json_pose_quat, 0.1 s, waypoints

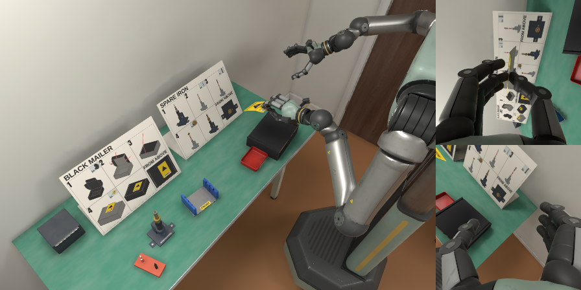R 563 -192 335, 71 36 -60, 63 -70 33, 104, tips 0 -62 145, 23 60 146, 0 61 147, -23 60 147. L 519 99 330, 91 -18 -38, -37 8 -93, 0, tips 0 8 145, 23 -15 147, 0 -6 145, -23 -14 147. Base. Camera 175 975 1232, 35 -52 -78, -83 -56 0
{"right": {"position": [0.563, -0.192, 0.335], "rotation": [0.010, -0.809, -0.385, -0.445], "gripper": 0.104, "thumb": [0.000, -0.062, 0.145], "index": [0.023, 0.060, 0.146], "middle": [0.000, 0.061, 0.147], "ring": [-0.023, 0.060, 0.147]}, "left": {"position": [0.519, 0.099, 0.330], "rotation": [0.354, -0.525, 0.643, -0.432], "gripper": 0.000, "thumb": [0.000, 0.008, 0.145], "index": [0.023, -0.015, 0.147], "middle": [0.000, -0.006, 0.145], "ring": [-0.023, -0.014, 0.147]}, "base": [0.000, 0.000, 0.000]}

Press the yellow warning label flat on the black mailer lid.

{"right": {"position": [0.569, -0.175, 0.283], "rotation": [0.029, -0.703, -0.543, -0.458], "gripper": 0.080, "thumb": [0.000, -0.049, 0.145], "index": [0.023, 0.045, 0.146], "middle": [0.000, 0.046, 0.147], "ring": [-0.023, 0.046, 0.147]}, "left": {"position": [0.514, 0.055, 0.268], "rotation": [0.354, -0.525, 0.644, -0.429], "thumb": [0.000, 0.002, 0.142], "index": [0.023, -0.014, 0.147], "middle": [0.000, 0.001, 0.143]}}
